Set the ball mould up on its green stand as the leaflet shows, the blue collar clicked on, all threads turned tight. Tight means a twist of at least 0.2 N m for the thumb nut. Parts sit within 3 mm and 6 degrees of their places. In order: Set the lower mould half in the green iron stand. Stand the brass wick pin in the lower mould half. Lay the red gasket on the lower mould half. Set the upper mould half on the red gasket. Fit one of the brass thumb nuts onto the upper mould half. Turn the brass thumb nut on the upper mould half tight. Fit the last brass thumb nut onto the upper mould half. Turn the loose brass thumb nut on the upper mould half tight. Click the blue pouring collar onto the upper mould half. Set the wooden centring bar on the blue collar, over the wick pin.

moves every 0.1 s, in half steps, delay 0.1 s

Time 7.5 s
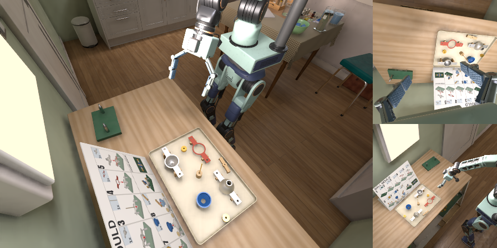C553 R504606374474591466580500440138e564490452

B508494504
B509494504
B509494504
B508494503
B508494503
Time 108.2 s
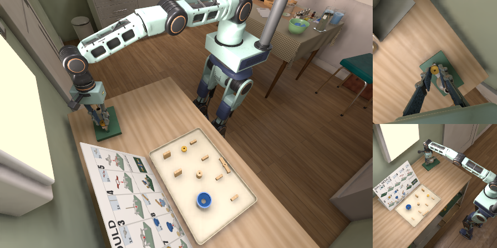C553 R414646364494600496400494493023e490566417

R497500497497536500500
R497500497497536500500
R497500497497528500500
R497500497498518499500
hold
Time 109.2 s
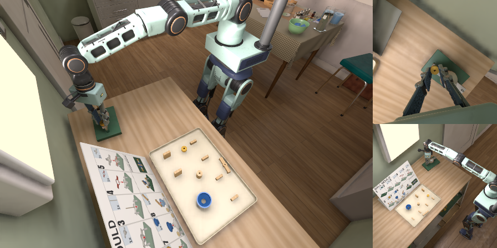C553 R414646364494600496402495520023e490566417

R497500497498542499500
R497500497498532499500
R498500499499520502500
hold
R497500500500504500500
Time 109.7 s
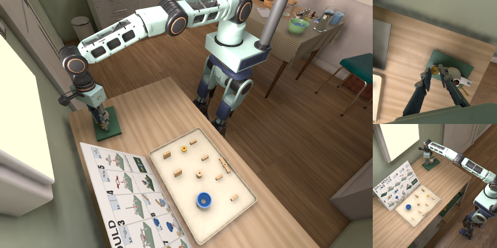C553 R414646364494600495411496545024e490566417

hold
hold
R497500500499498502510
R497500500500488503508
R499500502503450503500
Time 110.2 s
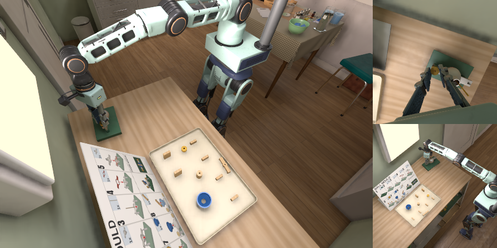C553 R414646364494600495410496543028e490566417

R501500498505412504500
R500500500506394505500
R500500500506390505500
R500500500506390505500
R500500500506390505500
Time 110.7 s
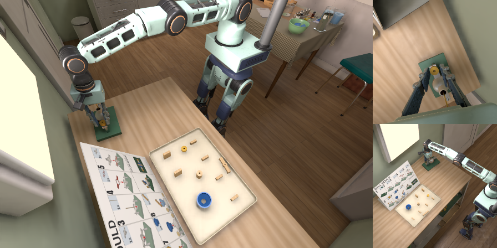C553 R414646364494600496408493461033e489566418

R500500500506392505500
R502502501506398505500
R502500501505426504500
R500498500502462501500
hold
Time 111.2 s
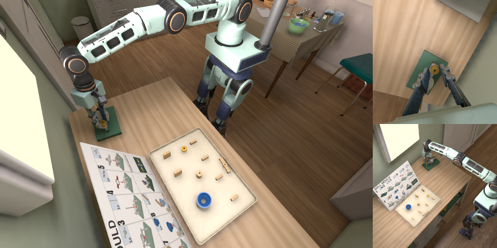C553 R414646364494600496468494406033e489565418

R500502500500498500500
hold
R500500500500500500468
hold
R500500500
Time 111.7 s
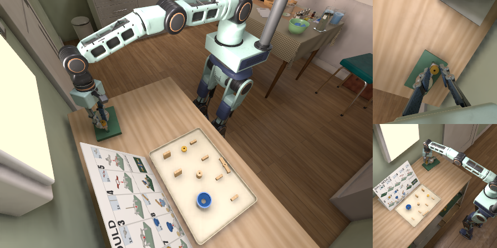C553 R414646364494600495471494405027e489566419

hold
hold
hold
hold
hold
R500500497498528499500
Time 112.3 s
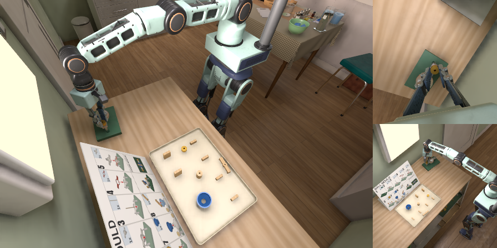C553 R414646364494600496471494405023e489566419

R500500497497554497500
R500500497496556499500
R498500499496544499500
R498500499497526500500
hold
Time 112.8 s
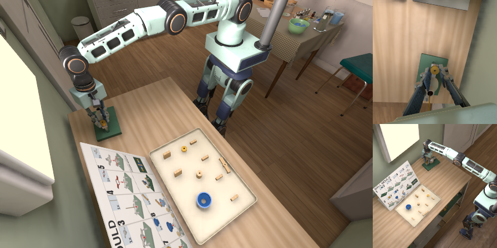C553 R414646364494600496439493421025e489566418

hold
R498500499498502499510
R498500499498502499509
R498500499
hold
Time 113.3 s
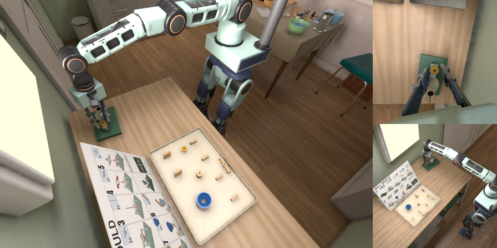C553 R414646364494600496437493423034e489567418

hold
hold
R500500500500480503500
R500498500500464503500
R501486498502474501500
R502478501
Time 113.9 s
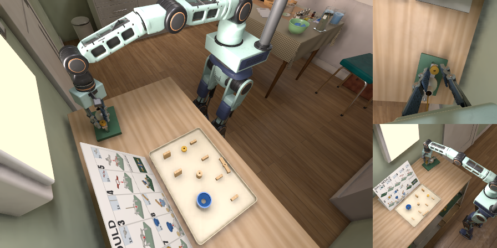C553 R414646364494600495448492415034e489565418

R511472499502498501500
R527470496502496501500
R553468490503490503500e537404497
R578470484503484505500
R595472480505474509500
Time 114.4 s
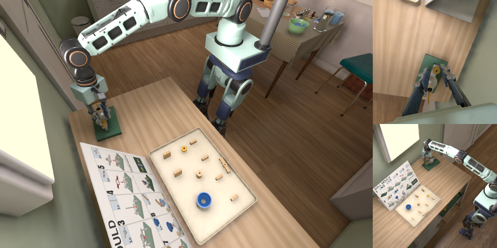C553 R420639363493600496454493411034e493551418

R598480483507470511500
R599488481509468511500
R599494481508468512500
R602500481505466512500
R599504481504468511500
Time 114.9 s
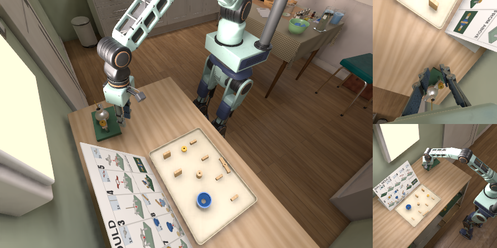C553 R446634357483598498481495402034e513526415

R596510481504468511500
R598516480505468512500
R598520480503468513500
R598524480500466513500
R595528480500468513500
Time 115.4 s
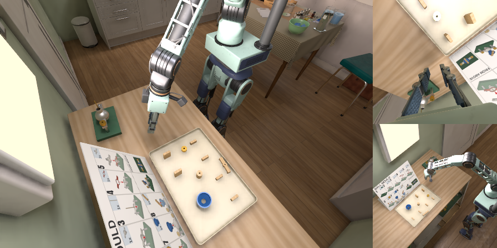C553 R472637352472596494512497401034e531516413

R595534480500468513500
R590540479500468513500
R585544482498472512500
R571544484498480509500
R556540486498488506500
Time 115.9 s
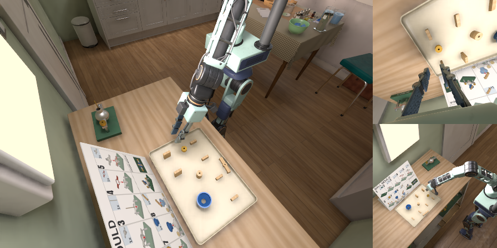C553 R497647346464592483541500409034e551516407

R536530491499494502500
R519522495500498500500
R507510498
hold
hold
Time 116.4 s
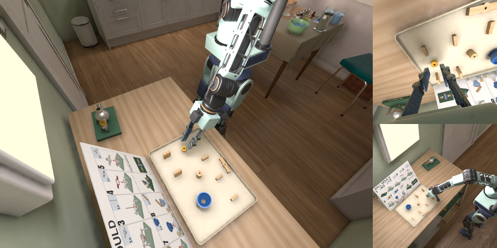C553 R506654344462591480547500411034e560521402

hold
hold
R498512499
R496526499
R494536498
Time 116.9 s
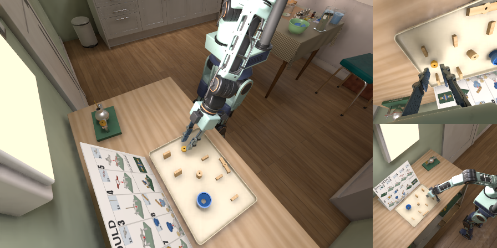C553 R506656344463591480546500411034e559522402

R491540495
R491532495
R493522496
R496510499
hold
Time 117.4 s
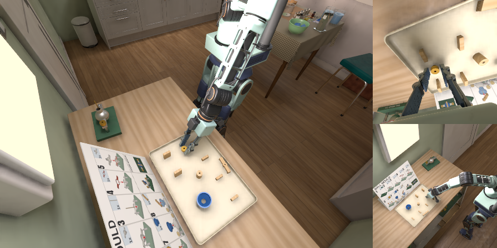C553 R504664343463591481546500411034e559528397

R500500500
R500500500500500500466
hold
R500500500
hold
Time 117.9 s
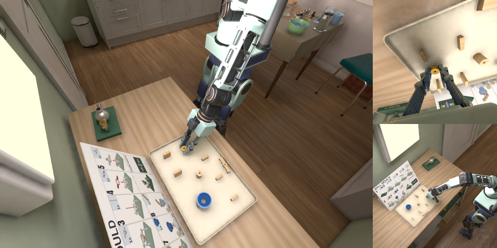C553 R504664343463591480546500411025e559529397

hold
hold
hold
hold
R500490500
R497480503
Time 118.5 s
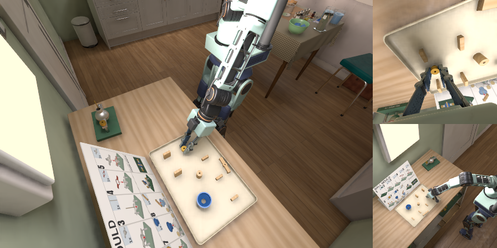C553 R504664343463591480546500411025e559529397

R489472522
R476470545
R459466565
R446462577
R438462581500502500500
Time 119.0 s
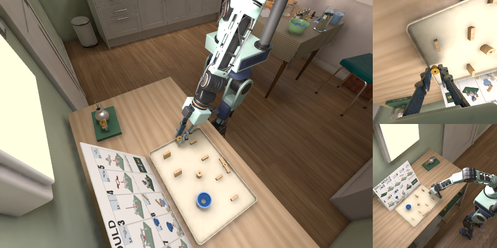C553 R498656353463591480547500412025e556521403

R432464579
R427466572502502501500
R421468570
R416470566
R415472562500502500500
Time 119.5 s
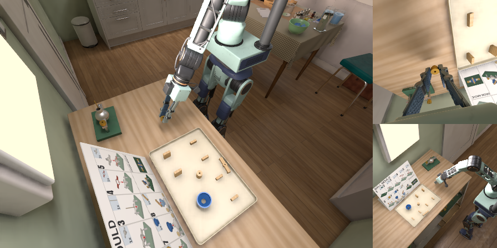C553 R478647374462590481546500411025e543510415

R411474556
R406476550500502500500
R404478543500502500500
R401478540
R397480533500502500500e421510567
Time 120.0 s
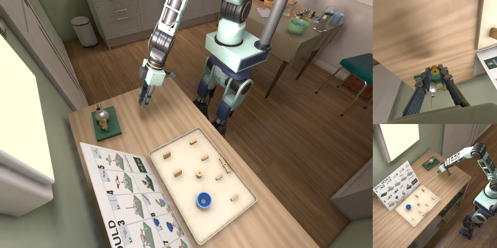C553 R453640388462591482544500410025e523506431

R393484528e422520562
R393488522499502502500e429528550
R392490517
R391492508499502502500
R392494501
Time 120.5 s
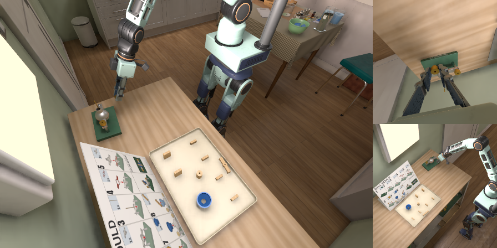C553 R425636394461591482543501410025e503512446

R404500496
R418504492
R443508494
R467512493
R485516496
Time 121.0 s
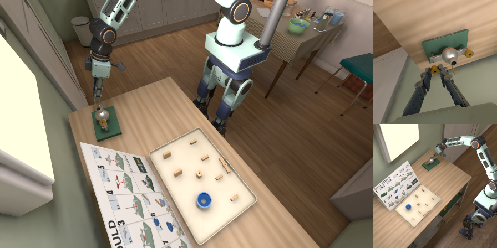C553 R403637393462591483543501410025e489526450

R497520497
R500514500
hold
hold
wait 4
R502510501501500498500
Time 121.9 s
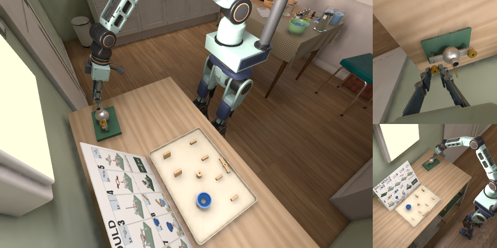C553 R402641393461590482543501409025e487528449

R502518501
R502522501500500497500
R502520501500500497500
R500516500501500498500
R498512499
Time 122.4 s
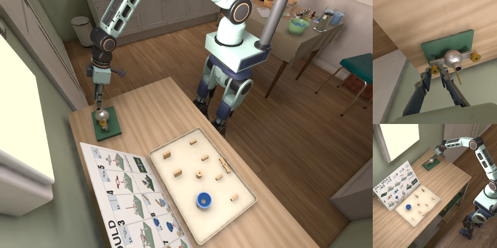C553 R402645393463591483543500409025e486531448

R500508500
hold
hold
R500502500500500500510
hold
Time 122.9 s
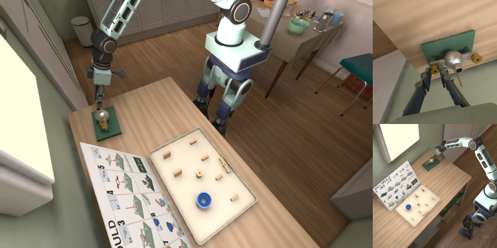C553 R402646393463591483543501410025e485532448

hold
hold
hold
hold
R498500499504500493500
R497500497508500484500
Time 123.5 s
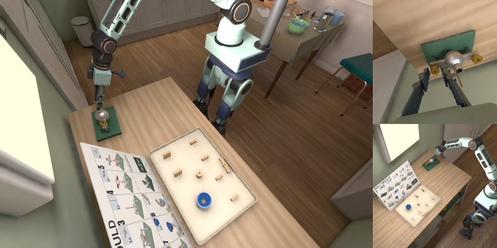C553 R403646393463592484543501410035e485532448

R494502498512500476500
R494502498514500470500
R496502499514500467500
R497502497513500469500
R497502497511500478500
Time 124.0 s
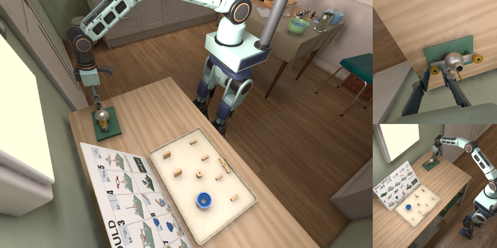C553 R401647392488599495543501410035e479548444

R500500500507500485500
R502500501504500493500
hold
R499500502
hold
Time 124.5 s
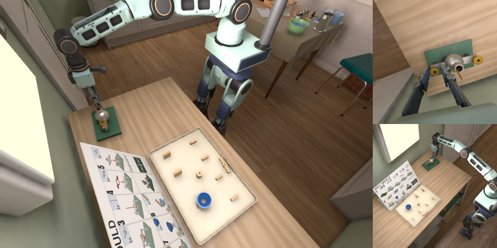C553 R401647392498600499543500410035e478565437

hold
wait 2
R500498500
R498496499500496500500
R498498499502476501500
R500500500503454500500
